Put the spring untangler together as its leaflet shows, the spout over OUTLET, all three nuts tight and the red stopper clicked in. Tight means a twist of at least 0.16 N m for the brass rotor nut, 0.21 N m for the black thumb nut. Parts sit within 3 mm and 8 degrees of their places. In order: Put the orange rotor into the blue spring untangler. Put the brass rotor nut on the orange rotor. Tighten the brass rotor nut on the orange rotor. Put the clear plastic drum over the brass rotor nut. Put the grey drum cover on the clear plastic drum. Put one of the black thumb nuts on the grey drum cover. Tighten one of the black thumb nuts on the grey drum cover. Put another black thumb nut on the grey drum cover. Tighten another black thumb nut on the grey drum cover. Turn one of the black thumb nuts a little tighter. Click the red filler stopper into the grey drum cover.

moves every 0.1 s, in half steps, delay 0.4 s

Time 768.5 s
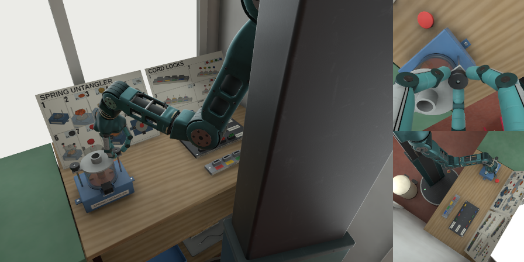C536 R432649423500600499577499436027t500477652i518510652m481511653e506600388

R498498501502614499500
R498498501500614500500
R499498503500614500500
R501498502499606498500
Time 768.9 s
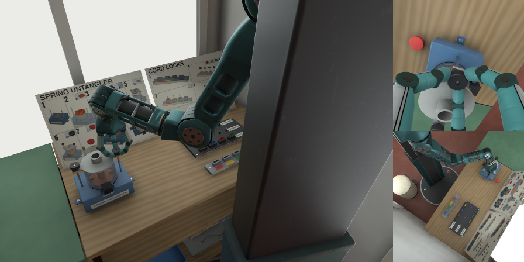C536 R432649423500600499515499401024t500479651i516509651m482510652e498597387

R501498502499568498500
hold
R502498504500504500500
hold
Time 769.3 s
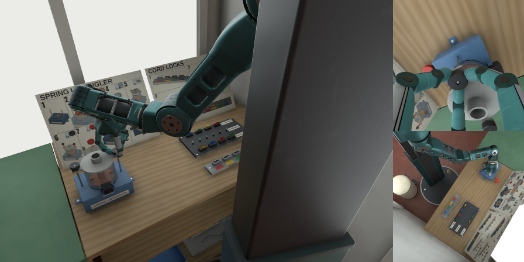C536 R432649423499600499439499421024t500479651i516509651m482510652e485589391

Ri484490491m517489490
R501500502500500500500
Ri484490491m517489490
Ri484490491m517489490
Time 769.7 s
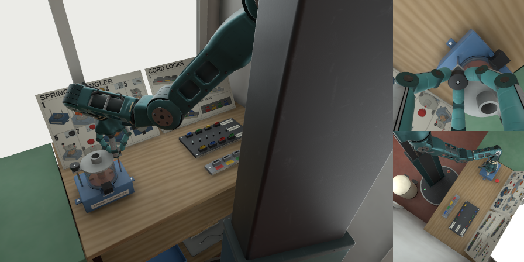C536 R432649423500600500430500429024t500479651i517510651m482510652e483587392

Ri484490491m517489490
Rt500511495i487492493m514490492
R501498502498498501500t500505498i494496497m506496497
R502498504498496501500t500499500i501500500m499500500
R502498504498486501500t500499500
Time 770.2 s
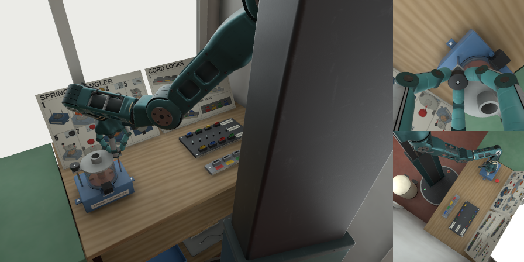C536 R432649423500600500430500429024t500479651i517510651m482510652e482587392

R502500504499474503500t500498500i501501500m499501500
R502500499499444503500t500497500i501500500m499501500
R502500499500412500500t500498500i501500499m498501500
R502500499500392500500
R500500500500386500500
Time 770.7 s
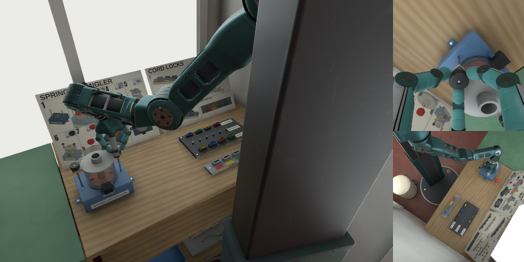C536 R432649423500600499436499423028t500478651i519511652m481511652e484588391

R500500500501386502500i502501500m499501500
R500500500501388502500
R500500500501388502500t500499501i502501501
R501500502499390503500t500498501i502501501m499501500
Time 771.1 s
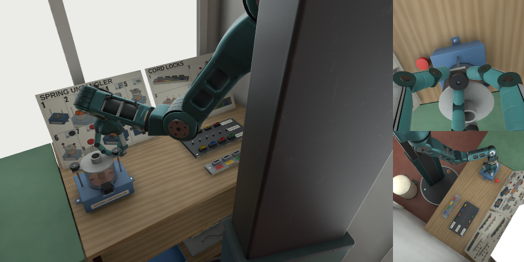C536 R432649423501600499502499400031t500476651i520512651m479512652e495595388

R501500502499424503500
R499500503501468502500
Rt500499500
hold
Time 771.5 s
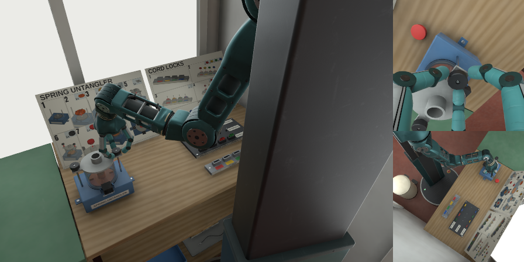C536 R432649423501600499574499433034t500475652i522513652m478513652e505600388

hold
hold
R502500499t500504500i497498500m503498500
Rt500505500i496498500m504498500
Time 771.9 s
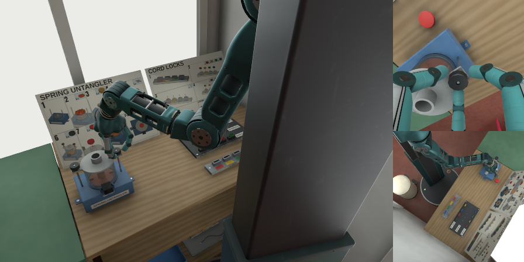C536 R432649423501600500583499444036t500474652i523513652m477513652e506600388

hold
R500500500500502500500t500505500i496498500m504498500
Rt500499500i496498500m499500500
R500500500500504500500t500499500i496498500
R500500500500512500500t500504498i497498498m505497498
